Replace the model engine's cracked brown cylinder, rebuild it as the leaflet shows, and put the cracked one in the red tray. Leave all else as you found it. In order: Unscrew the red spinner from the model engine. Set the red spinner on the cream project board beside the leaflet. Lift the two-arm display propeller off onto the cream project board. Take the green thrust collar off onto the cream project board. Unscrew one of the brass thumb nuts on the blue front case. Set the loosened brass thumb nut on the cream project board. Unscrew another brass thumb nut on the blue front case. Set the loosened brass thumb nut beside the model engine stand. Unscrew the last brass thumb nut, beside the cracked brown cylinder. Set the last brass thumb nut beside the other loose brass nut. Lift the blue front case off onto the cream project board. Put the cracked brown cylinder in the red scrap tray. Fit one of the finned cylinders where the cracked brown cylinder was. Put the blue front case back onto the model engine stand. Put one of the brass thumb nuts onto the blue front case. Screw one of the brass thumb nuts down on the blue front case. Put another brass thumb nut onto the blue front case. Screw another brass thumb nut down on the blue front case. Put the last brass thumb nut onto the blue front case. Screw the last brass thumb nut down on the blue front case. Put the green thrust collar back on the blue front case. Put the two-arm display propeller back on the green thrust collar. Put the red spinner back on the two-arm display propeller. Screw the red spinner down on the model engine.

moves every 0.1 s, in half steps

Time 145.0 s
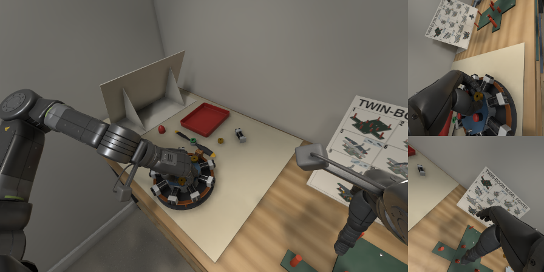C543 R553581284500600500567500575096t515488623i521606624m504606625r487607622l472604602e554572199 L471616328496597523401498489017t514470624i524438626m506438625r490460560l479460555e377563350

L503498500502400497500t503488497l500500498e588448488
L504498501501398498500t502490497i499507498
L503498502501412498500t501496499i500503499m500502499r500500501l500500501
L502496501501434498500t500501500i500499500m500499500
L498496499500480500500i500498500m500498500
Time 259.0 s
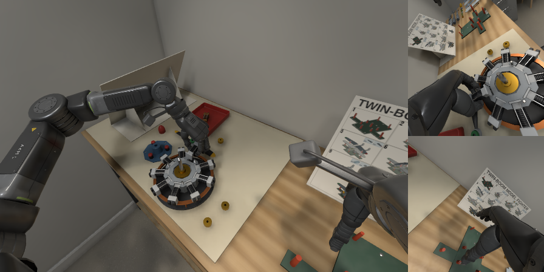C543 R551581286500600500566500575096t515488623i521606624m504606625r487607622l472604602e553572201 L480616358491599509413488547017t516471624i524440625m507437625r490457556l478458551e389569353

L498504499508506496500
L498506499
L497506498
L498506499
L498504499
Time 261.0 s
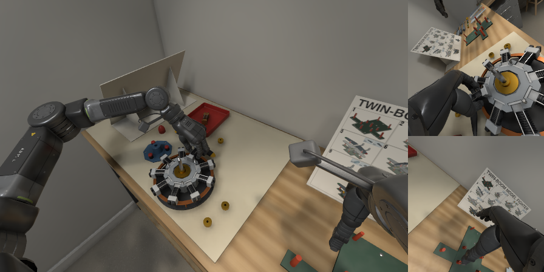C543 R551581286500600500566500575096t515488623i521606624m504606625r487607622l472604602e553572201 L481619358506600504413503550017t515471624i524440625m507437625r490457556l478458551e383575354

L496498502
L497500500
L498502499
L498504499
L498504499e503496500
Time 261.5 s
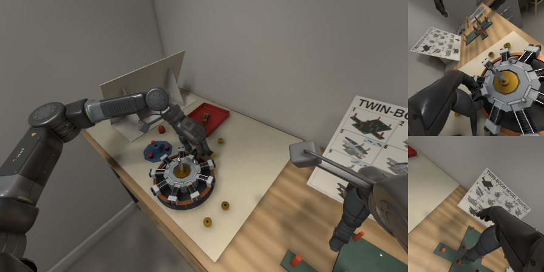C543 R551581285500600500566500575096t515488623i521606624m504606625r487607622l472604602e553572201 L480620358506600504413503550017t516471624i524440625m507437625r490457556l478458551e383576354

hold
hold
hold
L498502499
L498506499
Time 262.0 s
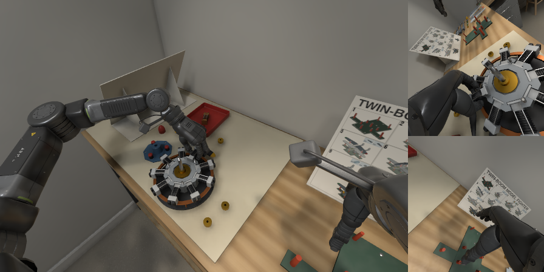C543 R551581286500600500566500575096t515488623i521606624m504606625r487607622l472604602e553572201 L480621358506600504413503550017t516471624i524440625m507437625r490457556l478458551e383575354

L498510499
L498514499499500502500
L498514499
L500512500496502502500
L500508500
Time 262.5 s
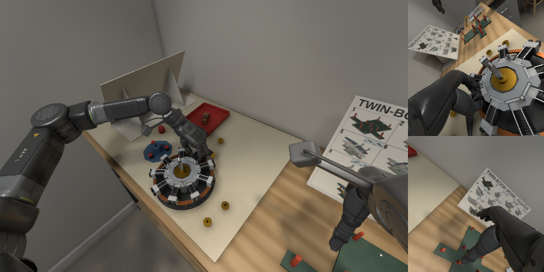C543 R551581286500600500566500575096t515488623i521606624m504606625r487607622l472604602e553572201 L481624358505600502414503550017t516471624i524440625m507437625r490457556l478458551e383577354

L498506499497500500500
hold
hold
hold
Lt502483495i498508497m499507497
Lt501500500i500501500m500501500
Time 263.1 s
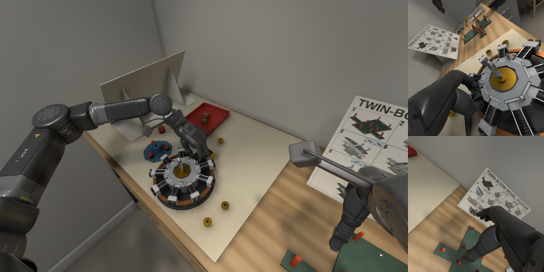C543 R551581286500600500566500575096t515488623i521606624m504606625r487607622l472604602e553572201 L481625358505600502413503550018t516471624i524439625m507437625r490457556l478458551e384578354

Lt500501500i500499500m500499500
Lt500501500i500499500m500499500
Lt500501500i500498500m500498500
Lt500502500i500498500m500497500
Lt499506500i500492500m500494500r500500503l500501503
Lt499504500r500501504
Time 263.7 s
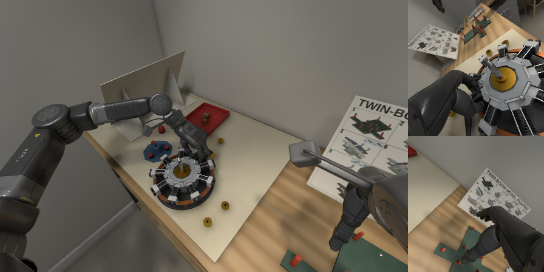C543 R551581286500600500566500575096t515488623i521606624m504606625r487607622l472604602e553572201 L480625358505600502414503550027t516476624i524435626m507432625r490457556l478459551e384578354

Lr500502507l501502506
Lr500501504l500501504
L498492499t500499500r500500504l500500503
L498480499r500500502l500500502
L498464499r500500502
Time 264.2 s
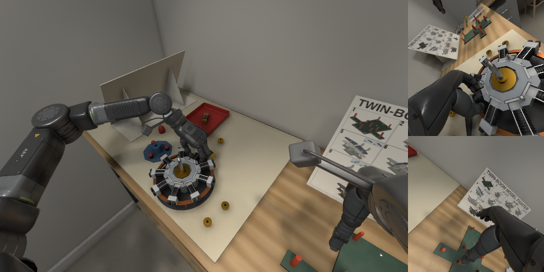C543 R551581286500600500566500575096t515488623i521606624m504606625r487607622l472604602e553572201 L480624358505600502414503550033t515477624i524429626m507429625r490459564l478460557e384577354

L498450499r500500502
L494450501499494502500t500505500i500495500m500495500l501500501e501472496
L489460504499482502500t500507500i500493500m500494500r500501501e487474494
L477474510500466500500r500501501
L464486517500450500500i500498500
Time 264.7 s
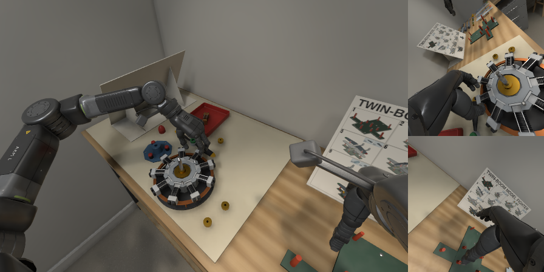C543 R551581285500600500566500575096t515488623i521606624m504606625r487607622l472604602e553572200 L478614359504600502408503540044t515483624i524423626m507424625r490460566l479460559e380572353

L453492521499438502500l500501501
L449496523499430502500
L449500523499426502500e441482481
L450502524500424500500e446482481
L450504524500424500500e458484482
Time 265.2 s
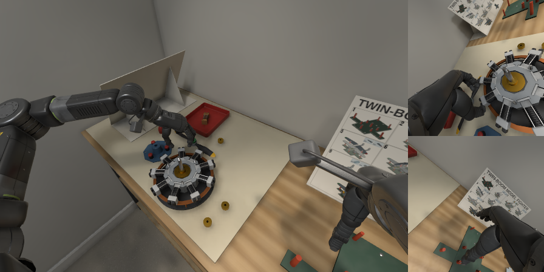C543 R551581286500600500566500575096t515488623i521606624m504606625r487607622l472604602e553572200 L466614365502600503402502480046t515484624i524423626m507423625r490460566l479461560e364568349

L450506524497424500500
L449508523497424500500
L449508523499424502500
L449512523499424502500
L449512526498424499500
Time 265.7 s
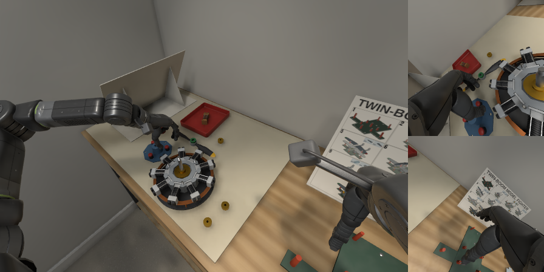C543 R551581286500600500566500575096t515488623i521606624m504606625r487607622l472604602e553572201 L453616372500600502435501424046t515484624i524423626m507423625r490460566l479461560e357568346

L449514526498426499500e503496500
L450516524498426499500e512490501
L454516522499430502500
L460516519499440502500
L469516514500454500500
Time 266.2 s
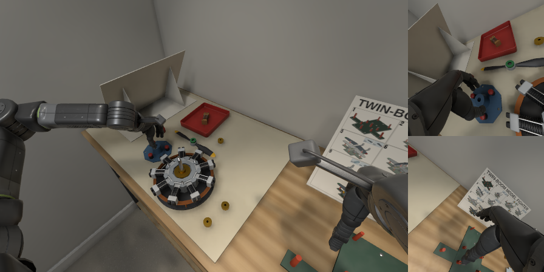C543 R551581286500600500566500575096t515488623i521606624m504606625r487607622l472604602e553572201 L441621378500600500491500400046t515484624i524423626m507423625r490460566l479461560e359567347

L479514507500470500500
L488510503500484500500
hold
hold
hold
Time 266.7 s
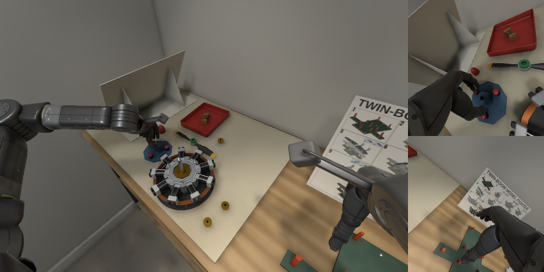C543 R551581286500600500566500575096t515488623i521606624m504606625r487607622l472604602e553572201 L438623379500600500506500400046t515484624i524423626m507423625r490460566l479461560e360568347

L502504497
L502512497
L501520496
L500522497
L498518499
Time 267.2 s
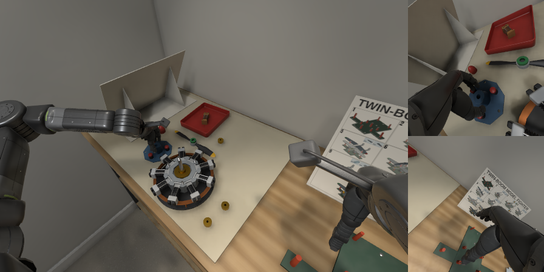C543 R551581286500600500566500575096t515488623i521606624m504606625r487607622l472604602e553572201 L438628379500600500505500400046t515484624i524423626m507423625r490460566l479461560e361569348

L498510499
hold
L500500497
Lt500497500i500504500m500503500
Lt500495500i500506500m500505500
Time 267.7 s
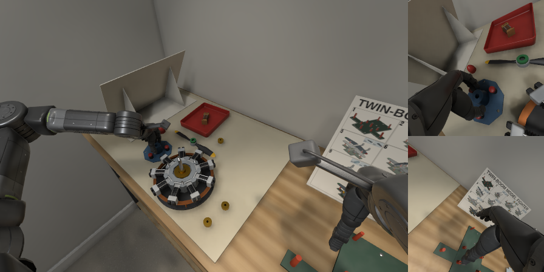C543 R551581286500600500566500575096t515488623i521606624m504606625r487607622l472604602e553572201 L438629379500600500505500400043t515483624i524425626m507425625r490460566l479461560e361570348

Lt500495500i500506500m500505500
Lt500495500i500506500m500505500
Lt500496500i500506500m500505500
Lt500496500i500507500m500505500
Lt500499500i499502500m500501500
Lt500488497i499506498m499504498r500500499l500499499
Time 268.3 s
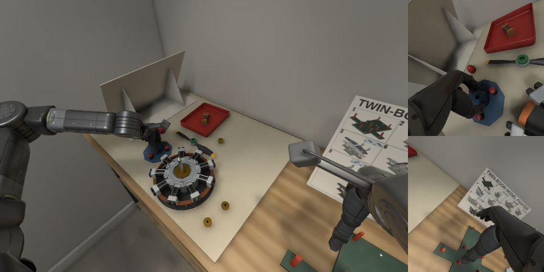C543 R551581286500600500566500575096t515488623i521606624m504606625r487607622l472604602e553572201 L438629379500600500505500400032t515479625i524433626m507431626r490460566l479461560e361570348

Lt502477493i498510496m499509496r500500497l501500497
Lt503470490i498515495m499513495l501500497
Lt503472491r500500497l501500497
Li498516495m500514495r500500497l500500497
hold
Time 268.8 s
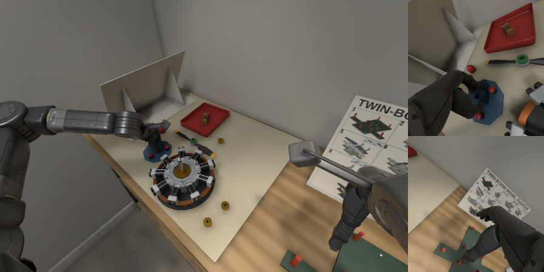C543 R551581286500600500566500575096t515488623i521606624m504606625r487607622l472604602e553572201 L438629379500600500505500400029t515476624i524433625m506432625r491460562l479461556e361570348

Lr500500497l500500498
Lt502472491r499500497l500499498
hold
L498490499r500499498l500499498
L498478499e502486497
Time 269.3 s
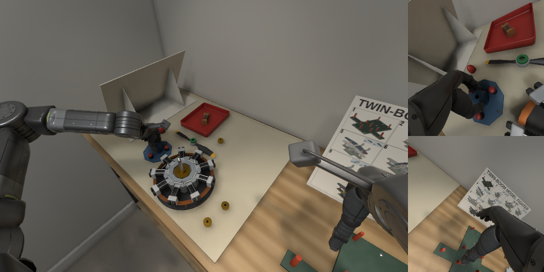C543 R551581286500600500566500575096t515488623i521606624m504606625r487607622l472604602e553572201 L438628379500600500505500400029t515476624i524433625m506432625r490460558l479460553e361570348

L501456496
L505432494500502500500r499499499l500499499
L512412484500506500500
L522396472500510500500
L536392454500514500500r500498499e527450491
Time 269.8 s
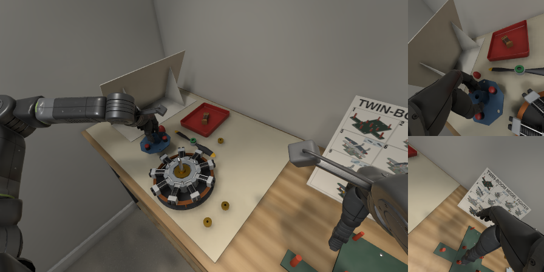C543 R551581286500600500566500575096t515488623i521606624m504606625r487607622l472604602e553572200 L441611376500600500502500400029t515476624i524433625m506432625r490459557l478459551e361563347

L547402440500518500500e534442489
L558420426500524500500
L564434418500528500500
L569454412500530500500
L571470411500530500500e559462493
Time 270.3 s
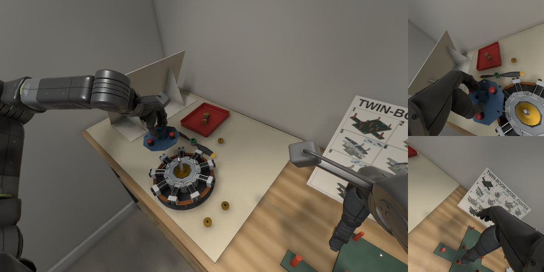C543 R551581286500600500566500575096t515488623i521606624m504606625r487607622l472604602e553572201 L456592358500600500481500402029t515476624i524433625m506432625r490457556l478459551e372551345

L568486414500528500500e560466491
L559496425500524500500e555474492
L545508443498518499500
L527514465498512499500
L511512483
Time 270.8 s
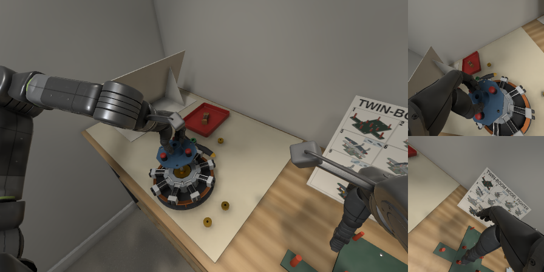C543 R552582285500600500566500575096t515488623i521606624m504606625r487607622l472604602e553572201 L470592342500600500463500407029t515476624i524433625m506432625r490457556l478459551e384546343

L501506493500502500500
hold
L497498500
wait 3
L497498500
hold
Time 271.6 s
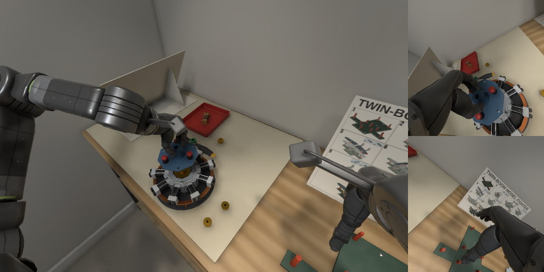C543 R551581285500600500566500575096t515488623i521606624m504606625r487607622l472604602e553572201 L470594341500600500462500408029t515476624i524433625m506432625r490457556l478459551e385546343

L497498500
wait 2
L498510499502500501500
L500522497
L500530497502500501500
L500526497
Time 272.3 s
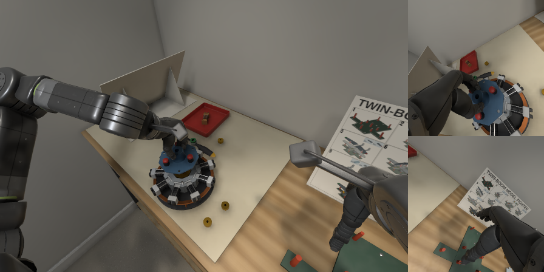C543 R551581285500600500566500575096t515488623i521606624m504606625r487607622l472604602e553572201 L470598341499600501462500407029t515476624i524433625m506432625r490457556l478459551e386547344

L498524499
L498522499
L498528499
L498536499e502510507
L498534499e503508505
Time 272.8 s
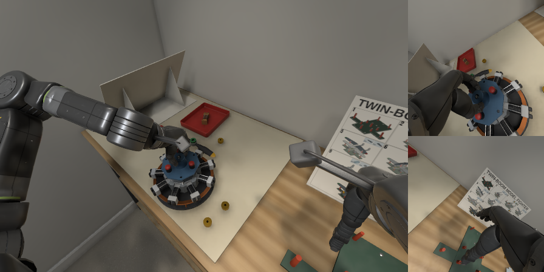C543 R551581285500600500566500575096t515488623i521606624m504606625r487607622l472604602e553572201 L470606341499600501462500408028t515476624i524433625m506432625r490457556l478459551e387550346

L497524500
L497514498
L498510499
L498504499
hold
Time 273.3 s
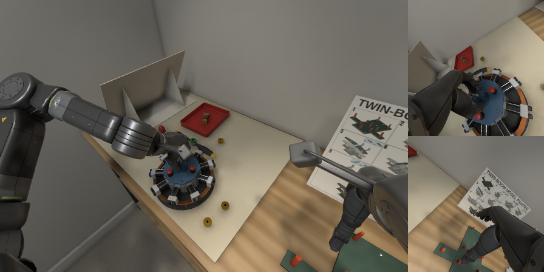C543 R551581286500600500566500575096t515488623i521606624m504606625r487607622l472604602e553572201 L470610341499600501462501408028t515476624i524433625m506432625r490457556l478459551e387551347

hold
L498504499t504472491l500499500
L498512499
L498514499
L498508499t502479494i498512497m500510496
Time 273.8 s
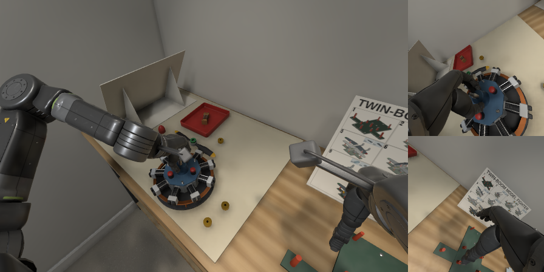C543 R551581286500600500566500575096t515488623i521606624m504606625r487607622l472604602e553572201 L470613341499600501462501408029t515476624i524433625m506432625r490457556l478458551e388552347

L498504499t501493499i499504499m500504499
Lt500501500i500499500m500499500
Lt500501500i500499500
Lt500501500i500498500m500498500
Lt500502500i500498500m500498500
Lt500505500i500493500m500494500r500501501l500501501
Lt500507500i500492500m500493500r500500503l500502503
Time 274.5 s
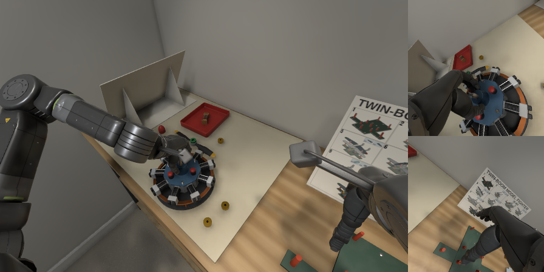C543 R551581286500600500566500575096t515488623i521606624m504606625r487607622l472604602e553572201 L470613341499600501462501407040t515481624i524427626m506426625r490458557l478458552e388553347

Lt500504500m500495500r500501504l501502505
Li499498500r500503504l501501503
Lr500502505l501502503
Lr500501505l501501503
Ll501501503
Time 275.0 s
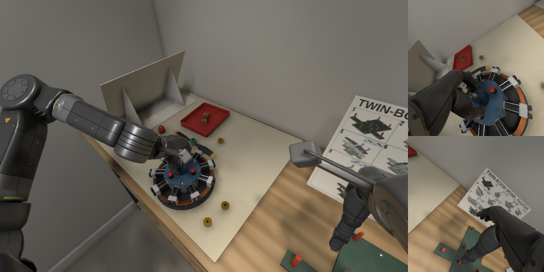C543 R551581285500600500566500575096t515488623i521606624m504606625r487607622l472604602e553572201 L470613341499600501462501408046t515484624i524423626m506423625r490460564l479461558e388553347

hold
Lr500500501l500500501
Lr500500501
L497492500
L497480500
L498462499l500500501
L498444499
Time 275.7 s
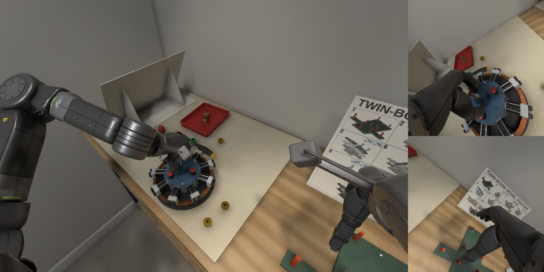C543 R551581286500600500566500575096t515488623i521606624m504606625r487607622l472604602e553572201 L470610341499600501462501407046t515484624i524423626m506423625r490460566l479461559e387552347

L498436499e491472485
L500442500
L509456512500498503500t500495500i500505500m500505500
L520478529499496504500
L536500548499492507500t500495500i500505500m500505500
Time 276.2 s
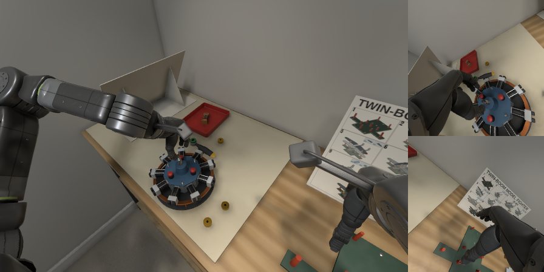C543 R551581285500600500566500575096t515488623i521606624m504606625r487607622l472604602e553572201 L472598344497600501463500407039t515481624i523427626m506426625r490460566l478461560e388547344

L550518565498486509500t500498500m500501500
L560530578500484510500t501489498i500506499m500505498r500500498l501499498e577512499
L564540584499484512500t500499500i500502500m500501500r499500500l501500500e584518497
L564546586499482512500t500491498i500505499m500506499r500500499l500500499e589530497
L564552586497482510500t499504501i500497500m500499501r500500501l500500501e596542494
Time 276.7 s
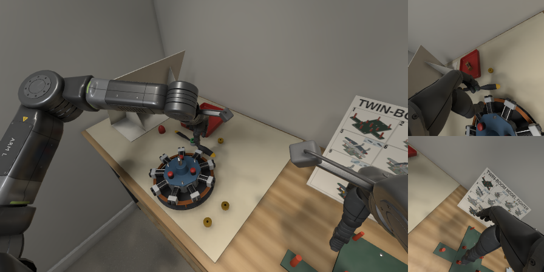C543 R551581285500600500566500575096t515488623i521606624m504606625r487607622l472604602e553572201 L487606364487599497476494403028t515474624i524432625m506431625r490460565l479461559e407551344

L563554585498484509500i500497500e598548488
Re500502503 L561560584498484509500t500505501e605558481
L556558575498486509500
L547556563499488507500
L532548546501490506500
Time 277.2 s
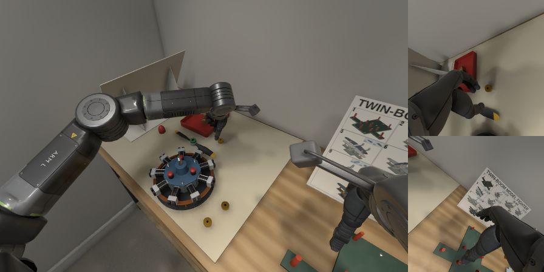C543 R552582285500600500566500575096t515488623i521606624m504606625r487607622l472604602e553572201 L501621383479597492490489401033t515477624i524429625m506430625r490460566l479461560e432566339

L517536526
L506522512
L499508504
hold
hold
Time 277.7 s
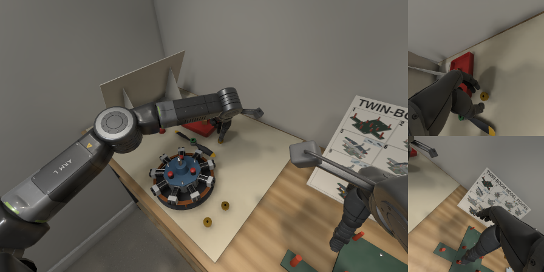C543 R551581285500600500566500575096t515488623i521606624m504606625r487607622l472604602e553572200 L504626387478597492493490401033t515477624i524429625m506430625r490460566l479461560e438572336

hold
L497508500
L497516500
L497524500
L497526500500498500500
L497522500
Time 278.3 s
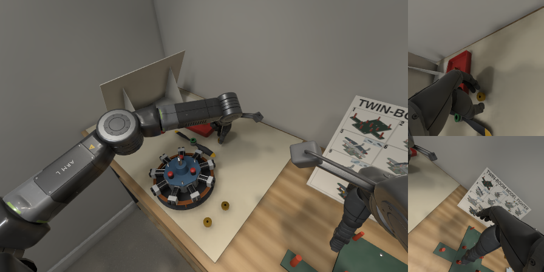C543 R552581285500600500566500575096t515488623i521606624m504606625r487607622l472604602e553572200 L504631387478597492493490401033t515477624i524429625m506430625r490460566l479461560e439574337

L496514499
L496504499
hold
hold
Lt500495500i500504500m500505500
hold
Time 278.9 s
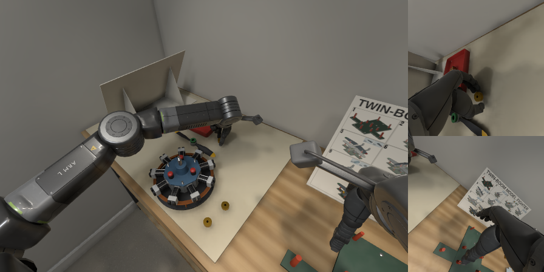C543 R552581285500600500566500575096t515488623i521606624m504606625r487607622l472604602e553572200 L504633387478597492493490401031t515476624i524430625m506431625r490460566l479461560e439575337

Lt500495500i500504500m500505500
Lt500496500i500504500m500505500
Lt500496500i500504500m500505500
Lt500499500i500505500m500503500
Lt500501500i500505500m500500499
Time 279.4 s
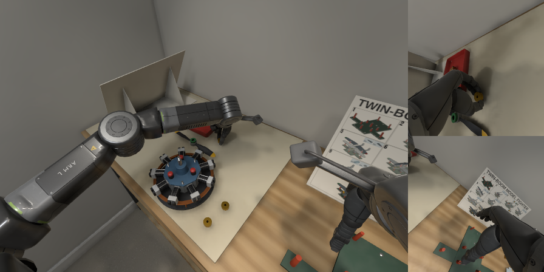C543 R552581285500600500566500575096t515488623i521606624m504606625r487607622l472604602e553572200 L504633387478597492493490401020t515471625i524437625m506437626r490460566l479461560e439575337

Li500505500
Lt500498500i500500499m500502500
Lt500492498i500501499m500504499r500500499l500500499
Lt501490498m500504499r500500497l501500497
Li499503500
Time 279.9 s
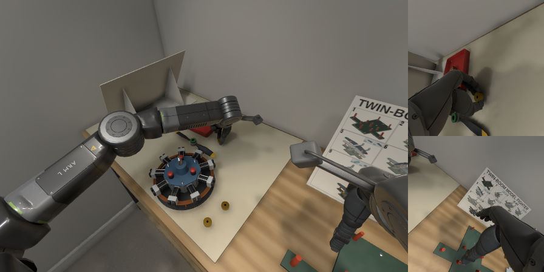C543 R552581285500600500566500575096t515488623i521606624m504606625r487607622l472604602e553572200 L504633387478597492493490401018t515471624i524439625m506438625r490460565l479461559e439575337

Lt500491498i499504499m500505498r500500497l501500497
Lt500490498i499505499m500506498r500500497l501500497
Lt500490497
Lr500500497l500500498
Lt500489497l500500498
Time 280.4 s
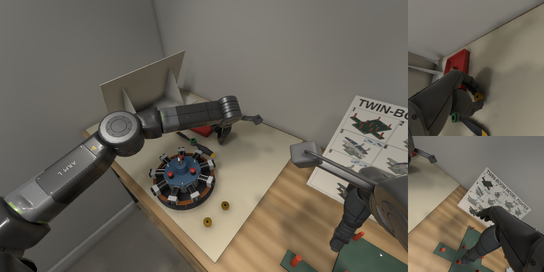C543 R552581285500600500566500575096t515488623i521606624m504606625r487607622l472604602e553572200 L504633387478597492493490401017t516470624i524439625m506438626r490460560l479461554e439575337

Lm500507497r500499497l500499498
Ll500499498
Lt501489497i499505498r500499498
Lr500499499l500499499
Lt501488497
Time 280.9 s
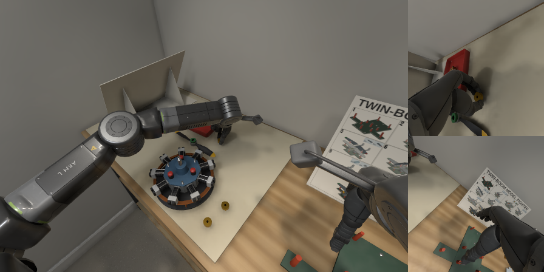C543 R552581285500600500566500575096t515488623i521606624m504606625r487607622l472604602e553572201 L504633387478597492493490401017t516470624i523440625m507438625r490459557l478459552e439575337

L496498499r499499499l500499499
Lr499499499
Lt501487497m499507497
Lt501487496r500499499
L496488499m500508497
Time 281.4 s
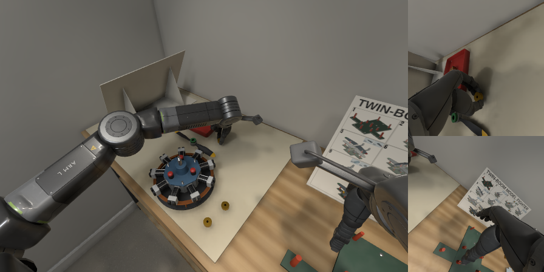C543 R552581285500600500566500575096t515488623i521606624m504606625r487607622l472604602e553572200 L504633387478597492493490401017t516470624i523439625m506438625r490458556l478459551e438575337

L494476498t500486496i499506498m500508497
L487458497500496500500r500499500
L477448494498490499500e488470503
L455440492498480499500e467456510
L434444486500470500500e456452517
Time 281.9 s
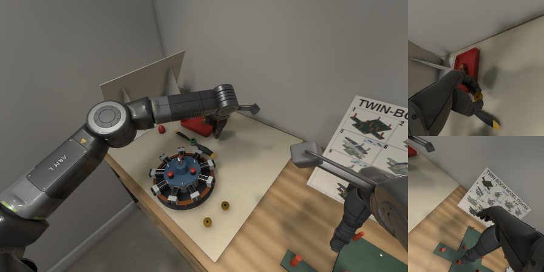C543 R552582285500600500566500575096t515488623i521606624m504606625r487607622l472604602e553572200 L498622386480597489503490401016t516470624i523439625m506438625r490457556l478459551e434568338

L419450480500460500500
L414458470500456500500
L413464462499452502500
L415470456499450502500
L421476448499450502500e453472508
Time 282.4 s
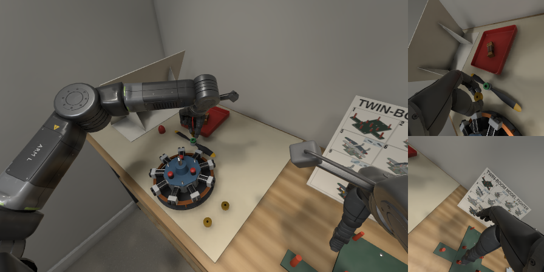C543 R551581285500600500566500575096t515488623i521606624m504606625r487607622l472604602e553572201 L478613377485597483542490410016t515470624i523439625m506438625r490457556l478459551e419559344

L426480442498450499500e455464502
L431484433497448500500e462460496
L437486428499448502500e467458490
L444492420499450502500e472466491
L452496419499452502500e475476493
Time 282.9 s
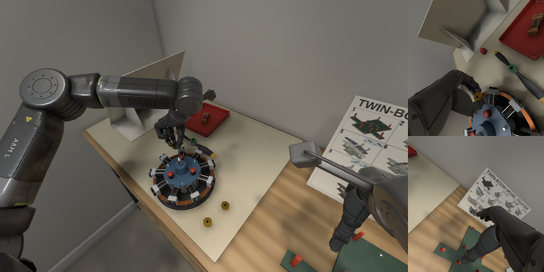C543 R551582285500600500566500575096t515488623i521606624m504606625r487607622l472604602e553572201 L462610359494597478576490436016t515470624i523439625m506438625r490457556l478459551e408549343

L463502425497458500500e484472488
L474504436497466500500e491472485
L482506452499476502500
L488506470499486502500
L494506488
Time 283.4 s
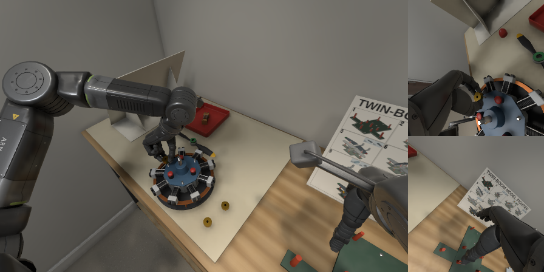C543 R551581285500600500566500575096t515488623i521606624m504606625r487607622l472604602e553572201 L457611347499597477588490454016t515470624i523439625m506438625r490457556l478459551e405544340

L498502496498498499500
hold
hold
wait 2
L500498500
hold
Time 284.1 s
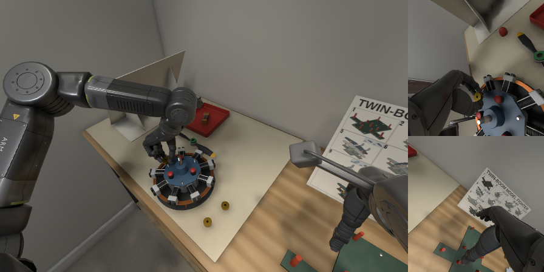C543 R551581285500600500566500575096t515488623i521606624m504606625r487607622l472604602e553572201 L457612346499597477589490455016t515470624i523439625m506438625r490457556l478459551e405544341

Li499505499m500509496
hold
hold
L499502502
L499506502
